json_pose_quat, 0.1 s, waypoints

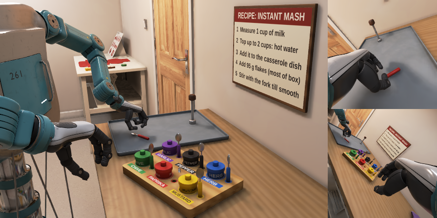R 476 -301 232, 18 30 -94, 47 81 34, 28, tips 15 26 125, 24 68 125, 6 69 125. L 347 367 40, 28 -18 -94, -55 -84 0, 9, tips 18 -30 106, 18 -64 108, 6 -43 74. Base. Camera 762 -817 530, -24 92 -31, 97 23 -5
{"right": {"position": [0.476, -0.301, 0.232], "rotation": [0.047, 0.256, 0.951, 0.168], "gripper": 0.028, "thumb": [0.015, 0.026, 0.125], "index": [0.024, 0.068, 0.125], "middle": [0.006, 0.069, 0.125]}, "left": {"position": [0.347, 0.367, 0.040], "rotation": [0.048, 0.945, -0.282, 0.160], "gripper": 0.009, "thumb": [0.018, -0.030, 0.106], "index": [0.018, -0.064, 0.108], "middle": [0.006, -0.043, 0.074]}, "base": [0.000, 0.000, 0.000]}

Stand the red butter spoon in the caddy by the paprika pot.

{"right": {"position": [0.477, -0.302, 0.232], "rotation": [0.045, 0.258, 0.951, 0.164], "thumb": [0.015, 0.025, 0.125]}, "left": {"position": [0.348, 0.368, 0.029], "rotation": [0.045, 0.950, -0.259, 0.167], "index": [0.017, -0.064, 0.108]}}
